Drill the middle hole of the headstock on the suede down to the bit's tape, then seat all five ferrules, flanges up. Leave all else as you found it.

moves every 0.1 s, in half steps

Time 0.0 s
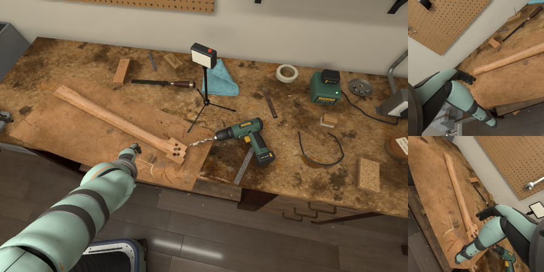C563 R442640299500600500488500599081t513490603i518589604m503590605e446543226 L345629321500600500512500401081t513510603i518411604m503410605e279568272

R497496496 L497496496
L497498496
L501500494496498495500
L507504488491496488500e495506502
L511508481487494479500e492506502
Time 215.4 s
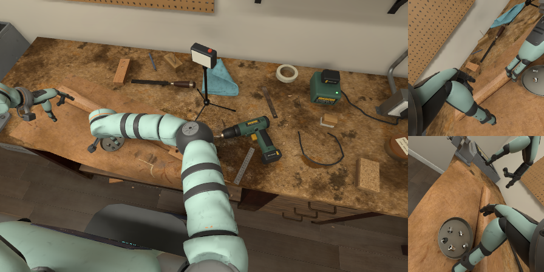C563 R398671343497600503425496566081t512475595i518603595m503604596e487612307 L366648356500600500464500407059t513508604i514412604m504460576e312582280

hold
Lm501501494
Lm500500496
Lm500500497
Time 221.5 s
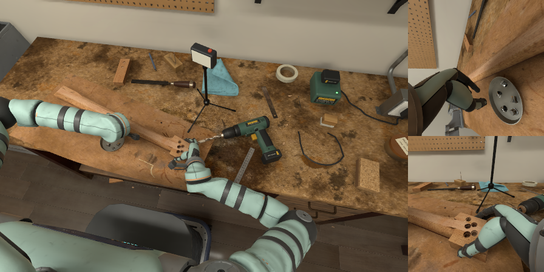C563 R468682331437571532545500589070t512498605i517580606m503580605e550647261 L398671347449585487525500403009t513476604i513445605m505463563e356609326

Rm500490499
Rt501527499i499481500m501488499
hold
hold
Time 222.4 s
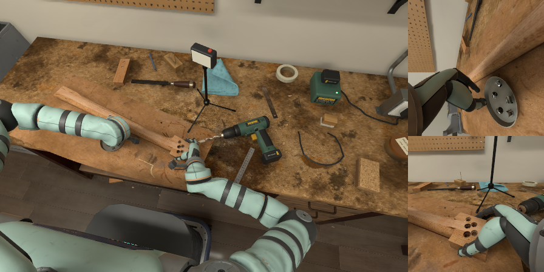C563 R468682331437571532545500589067t513499605i517579606m504579605e550647261 L397677347448585490518500402009t513476604i513445605m505463563e355612325

L496536495500514500500
L497526496501510498500
L499518497
L499512497500502500500
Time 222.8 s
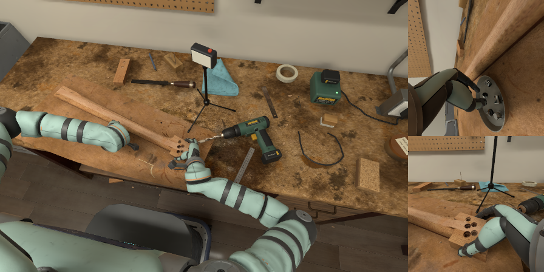C563 R468682331437571532545500589067t512499605i517579606m504579605e550647261 L397683347447585494512500401009t513476604i513445605m505463563e353618323

L498508499
L498508499
L497508496
L497504496
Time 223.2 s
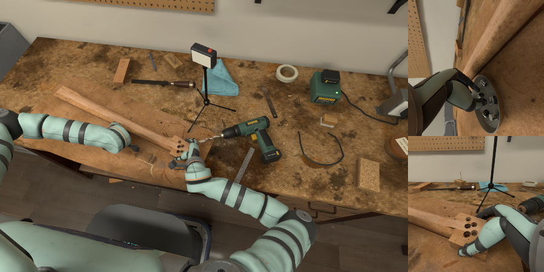C563 R468682331437571532545500589067t512499605i517579606m504579605e550647261 L397685346447585494512500401009t513476604i513445605m505463563e353619323

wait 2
Lt500495500i500504500
hold
Lt500495500i500504500
Lt501495500i501505500
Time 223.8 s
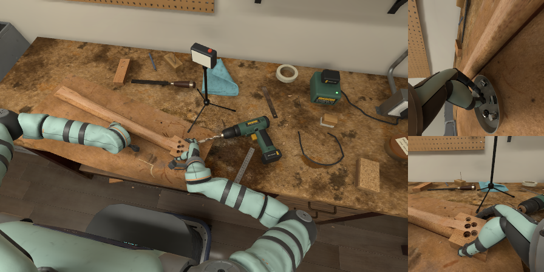C563 R468682331437571532545500589067t512499605i517579606m504579605e550647261 L397685346447585494512500401003t512472605i513448605m505463563e353620323

Lt501499500
Lt501497499i501503499m500500499
Lt501495498i501505498m500500497
hold
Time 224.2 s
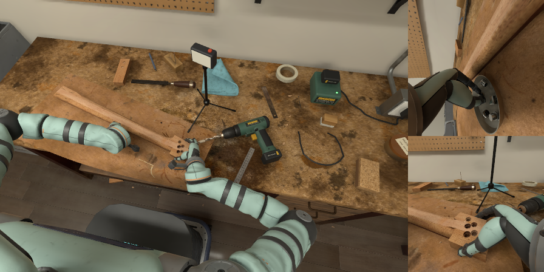C563 R468682331437571532545500589067t512499605i517579606m504579605e550647261 L397685346447585494512500401001t513471604i513450605m505463561e353619323

Lt500494498i500506498m500500497
Lm500500497
hold
Lt501496499i501504499m500500498
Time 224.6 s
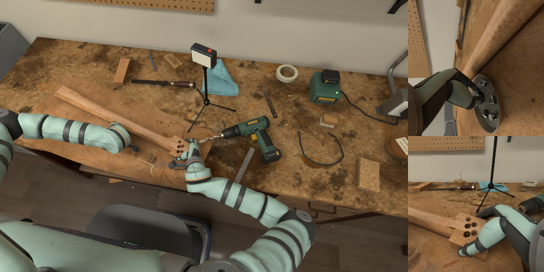C563 R468682331437571532545500589067t512499605i517579606m504579605e550647261 L397685346447585494512500401000t512470604i513450605m505463558e353620323

hold
L501494498
L501488498
L501478498
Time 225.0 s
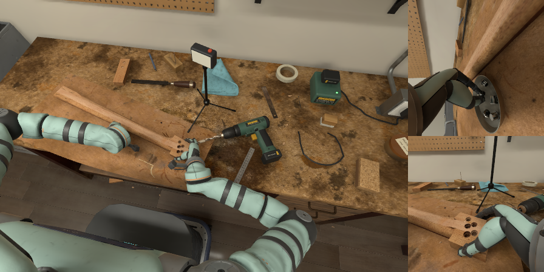C563 R468682331437571532545500589067t512499605i517579606m504579605e550647261 L397684346447585494512500401000t513469604i514451605m505463557e353619323

L502470497499502497500
L512468495496506491500
L527468492493510484500
L537470491489514478500
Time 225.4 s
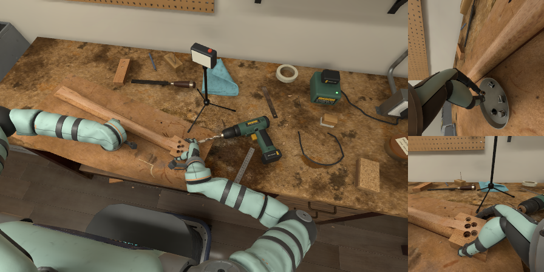C563 R468682331437571532545500589067t512499605i517579606m504579605e550647261 L399679346451587494509498400000t513469604i514452605m505463557e351615323

L543472489487518474500
L544472490488518473500
L544474490488518473500
L545478489486520472500
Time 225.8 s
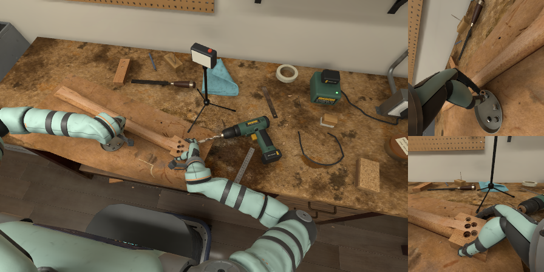C563 R468682331437571532545500589067t512499605i517579606m504579605e550647261 L411672344470595490492487401000t513469604i514452605m505463557e348614322

L544484490486520472500
L544490490488518473500i500504499
L544494490488518473500t500496499
L544496490488518473500
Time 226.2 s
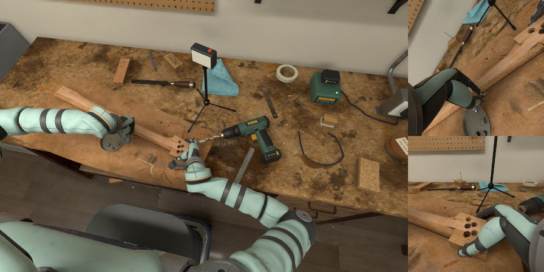C563 R468682331437571532545500589067t512499605i517579606m504579605e550647261 L421670342489598484474481405000t513468604i513452605m505463557e346616320

L545496489486518472500m500500499
Rt502526499i500482500m499489499 L545498489486520472500
L544498490488520473500t500502501i500498501m500500506
L544498490488518473500t500500501i500501501
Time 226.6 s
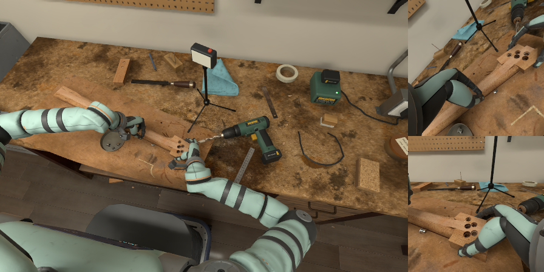C563 R468682331437571532545500589067t512499605i518579606m503579605e550647261 L432670340506596474456479412000t513466603i514454604m506463557e346621318

L544498490486518472500t500499501
L544498490486518472500t500497501i500504500
L546498491489518471500
L537498491490514476500t500496498i501505498m500500499
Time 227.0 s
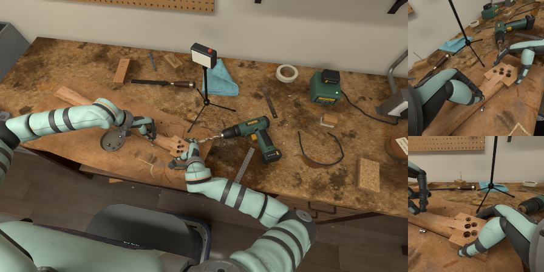C563 R468682331437571532545500589067t513499605i518579606m503579605e550647261 L443670338521590463440482422000t513466605i514455606m505463562e348626317

L517498494495508488500t500493498i501508498m500500497
Lt500495498i501506498
Lm500500497
R500496500 L494498499500496496500i501504499
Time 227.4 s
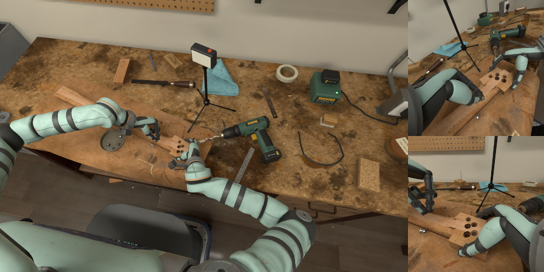C563 R468682331437571532545500589067t513499605i518579606m503579605e550647261 L445670338525588460437484424000t512465605i514457605m505463559e348628317

R502496505500498500500 L480498503501488487500t501500500i500499500m500501500
R503498511500496500500 L465502505503480479500t500507500i499492500m500500503
R504496514500496500500 L460512505503476474500t500511500i499489500m500500504
R503496515500496500500 L460522505504476472500t500509500
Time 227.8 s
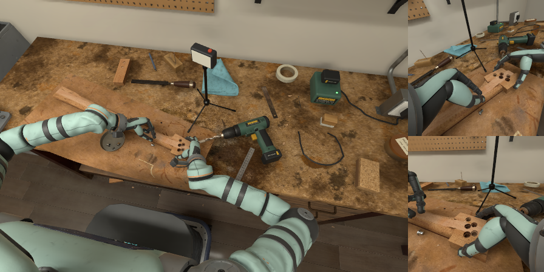C563 R468682333436571531543500590067t512499605i518579606m503578605e550646262 L440672339542584466446493416001t513471605i513451606m506464561e339632308

R503496515500496500500 L460532505506476473500
R505496512500496500500 L465534505504478477500
Rt501527500m501490500 L480520503502488488500
R500496500
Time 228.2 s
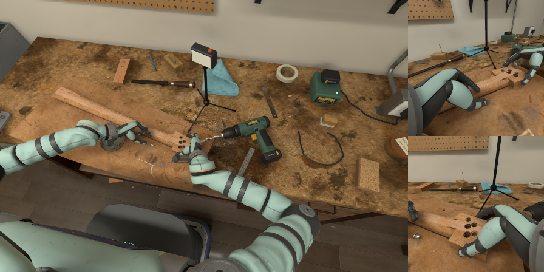C563 R469682336436571529541500591067t512499605i517579606m502578605e551644264 L433678341559577475458503409009t513476605i513445606m506463562e332639296

hold
hold
L499498497
hold
hold
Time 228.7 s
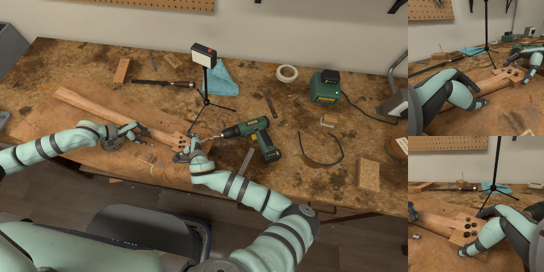C563 R469682336436571529541500591067t512499605i517579606m503578605e551644264 L433678341559577476458504409009t513476605i513445606m506463562e332640296

L505506491500486500500
L508514486500474500500
L508516486500472500500
L507514488500478500500
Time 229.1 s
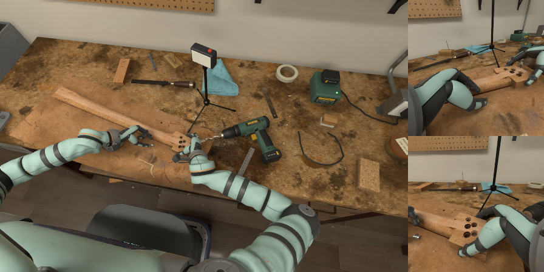C563 R469682336436571529541500591067t512499605i517579606m503579605e551644264 L435681339562577484472503404009t513476605i513445606m506463562e335649289

L505512491501484498500
L503510495501490498500
L502508497
L502508497
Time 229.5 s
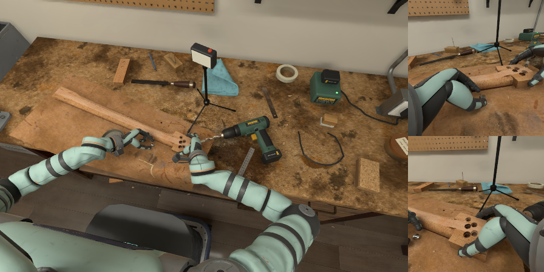C563 R469682336436571529541500591067t512499605i517579606m503579605e551644264 L436684338564576489480503402009t513476605i513445606m506463562e338654284

L501508498
L501508498
hold
hold
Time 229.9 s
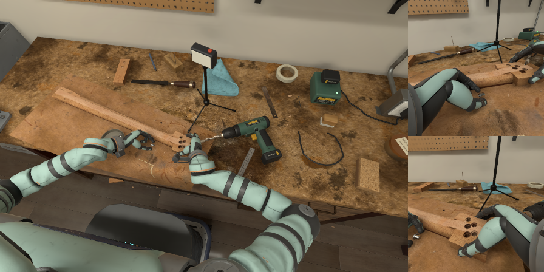C563 R469682336436571529541500591067t512499605i517579606m503579605e551644264 L436686338564576489480504402009t513476605i513446606m506463562e339655283

Lt500499500i500501500
Lt500494500i500506500
hold
Lt499494500i500507500
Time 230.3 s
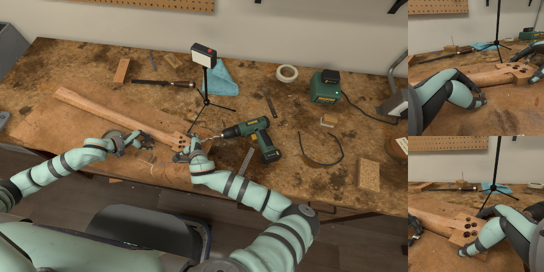C563 R469682336436571529541500591067t512499605i517579606m503579605e551644264 L436686338564576489480503402004t514473605i513450606m506463562e339655283

Lt499498499i500504499
Lt499492498i501508498m500500499
Lt500491497i502509497m500500497
Lt500491498
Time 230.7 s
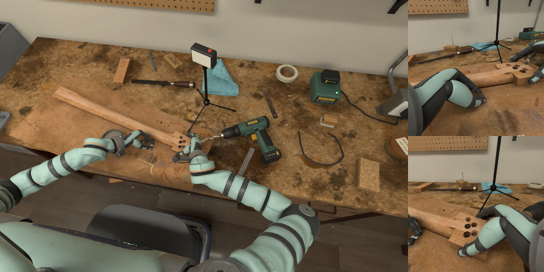C563 R469682336436571529541500591067t512499605i517579606m503579605e551644264 L436686338564576489480503402000t513471605i514453606m506463561e339655283

Li501506498m500500497
Lm500500497
hold
hold
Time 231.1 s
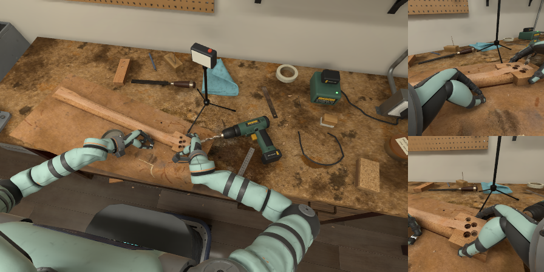C563 R469682336436571529541500591067t512499605i517579606m503579605e551644264 L436686338564576489480504402000t513471605i514454605m506463557e339655283

L499494497m500500498
L499488497
L501484498
L501480498
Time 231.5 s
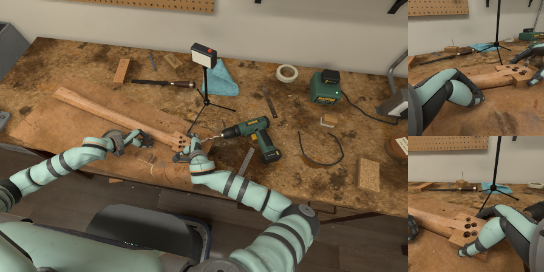C563 R469682336436571529541500591067t512499605i517579606m503579605e551644264 L436683338564576489480503402000t513467604i514457604m506463556e338655284

L499478497t500498499i500502499
L499480497t500497499
L501484498t499497501i500501501m500500507
hold
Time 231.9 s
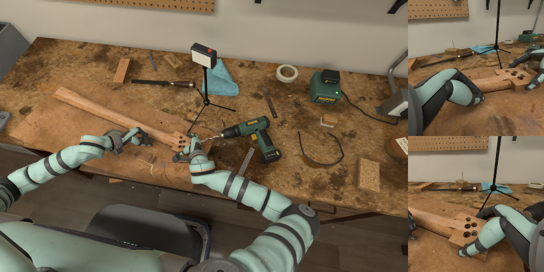C563 R469682336436571529541500591067t512499605i517579606m503579605e551644264 L436680338564576490480504402000t513466605i514456606m506464559e338654285

hold
Lt501494498i501506498m500500501
Lt501495498i501505498m500500498
hold
Lt501494498i501506498m500500498
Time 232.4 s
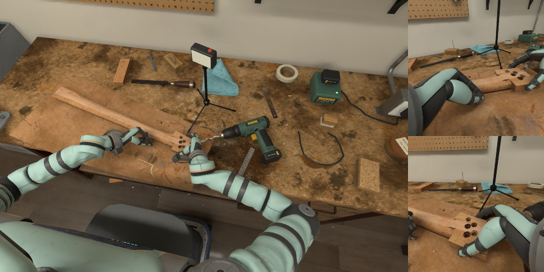C563 R469682336436571529541500591067t512499605i517579606m503579605e551644264 L436680338564576489480504402000t513465605i514457605m506463561e338654285

Lm500500498
L497498498t500497499i500503499m500500499
L491498500t500505499i499495500m500500501
L488498500497502501500t500511500i499489500m500500503
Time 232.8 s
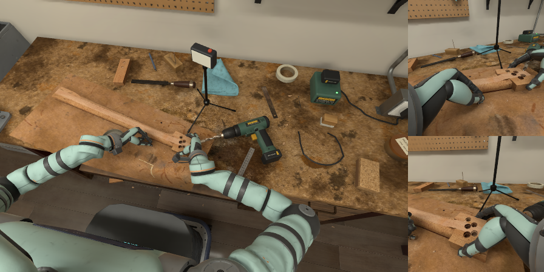C563 R469682336436571529541500591067t512499605i517579606m503579605e551644264 L435680339564576489480504402000t513466605i514456605m506463560e337653285

L488500500i499489500
L492502498
L497504496
L499506497
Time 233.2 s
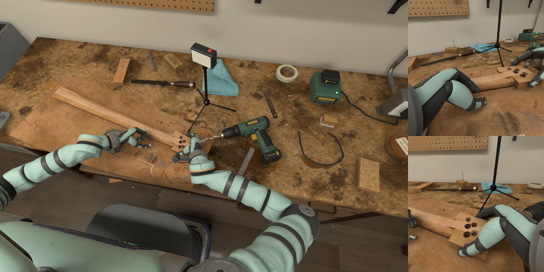C563 R469682336436571529541500591067t512499605i517579606m503579605e551644264 L434681339563576488479502402009t513476605i513445605m506463562e336652285

L501510498t500501500
L501512498
Rt501526500 L498512499
L498510499
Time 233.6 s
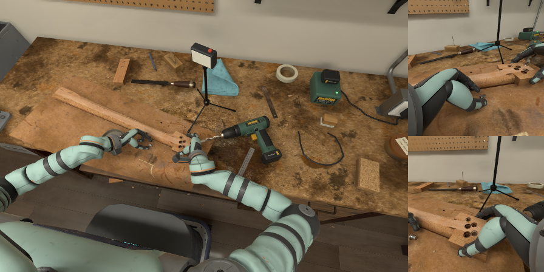C563 R469682336436571529541500591067t512499605i517579606m503579605e551644264 L434684339563576488479502402010t513476605i513445605m506463562e336653284

L501506498
L501502498
L499500497
hold
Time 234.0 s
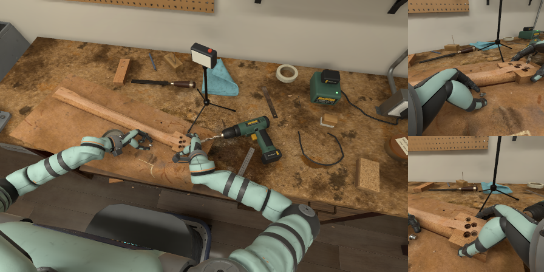C563 R469682336436571529541500591067t512499605i517579606m503579605e551644264 L434686339563576488479502402009t513476605i513445605m506463562e337653284

hold
Lt500498500i500502500
Lt499495500i500505500
Li500505500
Lt499494500i500506500
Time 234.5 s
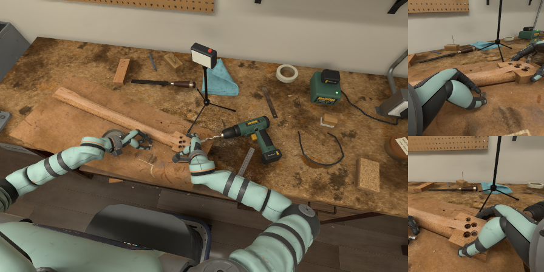C563 R469682336436571529541500591067t512499605i517579606m503579605e551644264 L434686339563576488479502402005t513474605i513449606m506463562e337653284

Lt500494500i501506500
Lt499496499i500503499
Lt500492498i501506498m500500499
Li501505498m500500497
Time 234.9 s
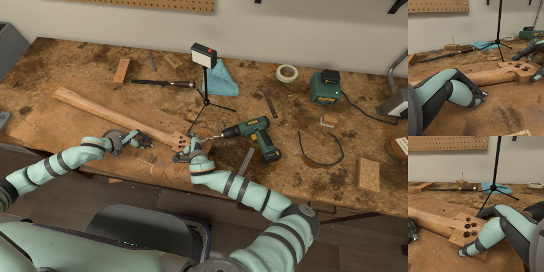C563 R469682336436571529541500591067t512499605i517579606m503579605e551644264 L434686339563576488479502402000t513468604i514455605m506463562e337653284

hold
Li500502500m500500497
Lt499499501i499499502m500500503
Lt499498501i500500501
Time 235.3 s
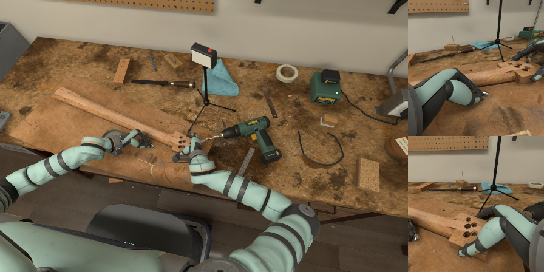C563 R469682336436571529541500591067t512499605i517579606m503579605e551644264 L434686339563576488479502402000t513465604i514456605m506463561e337653284

Lt500501500
Lt500496499i501505499m500500499
Lm500500497
Lt500496499
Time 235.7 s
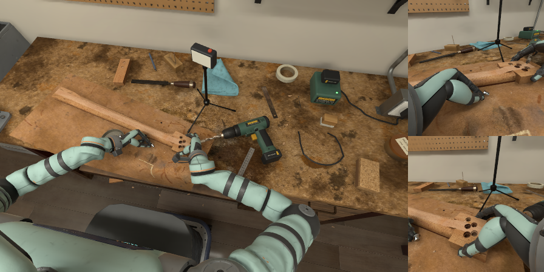C563 R469682336436571529541500591067t512499605i517579606m503579605e551644264 L434686339563576488479502402000t513465605i514457606m506463560e337653284

Li500504499m500500497
Li500505498
Lt500495498i501506498
hold
Lt500494498i501505498m500500499
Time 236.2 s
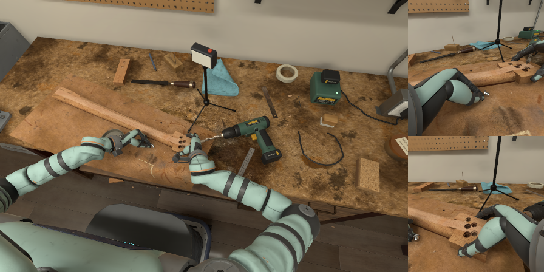C563 R469682336436571529541500591067t512499605i517579606m503579605e551644264 L434686339563576488479502402000t513465605i514459605m506463558e337653284

L499494497t500493499
L499490497
L501484498t501491498
L501482498i501505498
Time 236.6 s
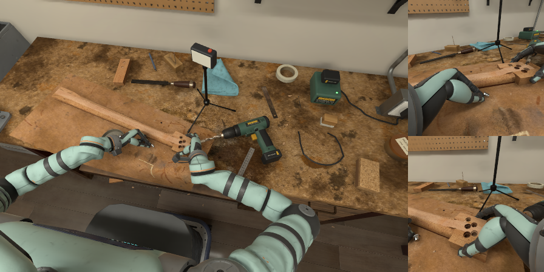C563 R469682336436571529541500591067t512499605i517579606m503579605e551644264 L434684339563576488479502402000t511467606i515460605m506463557e336653284

L499480497
L499480497
L501484498t501496499i499498501m500500502
Lt501497499m500500503
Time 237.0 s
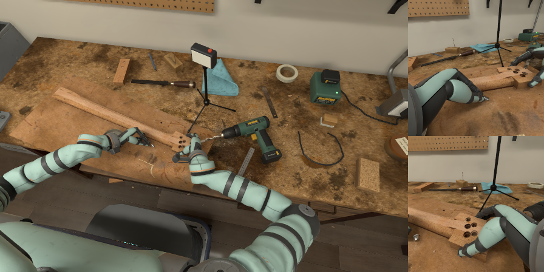C563 R469682336436571529541500591067t512499605i517579606m503579605e551644264 L434681339563576488479502402000t511467606i515459605m506463558e336652285

Lm500500504
Lt501495498i501502499
hold
Rt501525500i499481501
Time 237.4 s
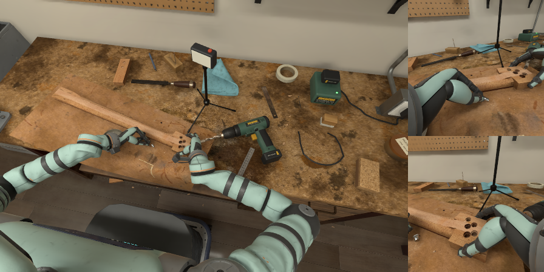C563 R469682336436571529541500591067t512499605i517579606m503579605e551644264 L434681339563576488479502402000t512466605i515458605m506463561e336652285

Lt501498499i500499500
hold
hold
Lt501496499i500499500
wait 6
L498498499
hold
hold
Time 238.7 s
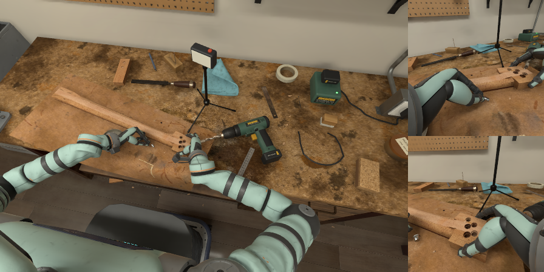C563 R469682336436571529541500591067t512499605i517579606m503579605e551644264 L434681339563576488479502402000t512467605i515458605m506463561e336652285

hold
hold
hold
Lt500497499
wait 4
Lt501496499
hold
hold
L504496497503514504500
L508496498504528509500t501500499i500496500
L508496498506534510500t500507500i499490501
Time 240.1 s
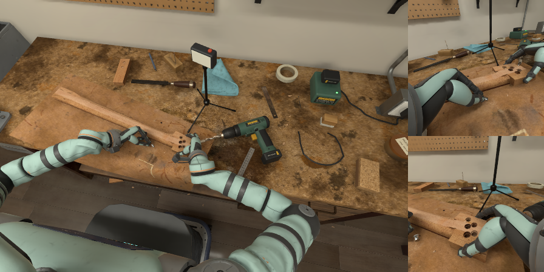C563 R469682336436571529541500591067t512499605i517579606m503579605e551644264 L435681338558579481465503406000t512468605i515457605m506463561e335648290

L508496498506534510500t501511500i499485501m500500501
L507496499506532510500t500510500i498486500
L508496498507532508500i499492499
L508496498507532508500t500502500i499497499
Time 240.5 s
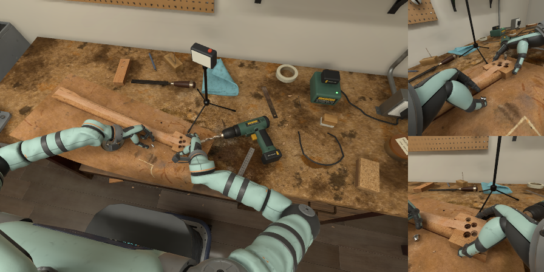C563 R469682336436571529541500591067t512499605i517579606m503579605e551644264 L436681338546584472443504418012t512478605i513444606m506463562e335638300

L508496498504532509500
L508494498506532510500
L508496498507530508500
L505506496503520506500
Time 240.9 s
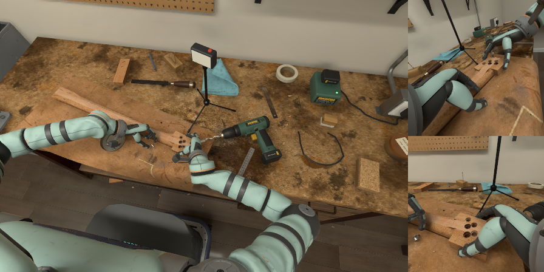C563 R469682336436571529541500591067t512499605i517579606m503579605e551644264 L437681338533588467426503433012t512478605i513444605m506463562e338632308

L502514497
L499516497t501499500
L499512497
L499508497t500499500
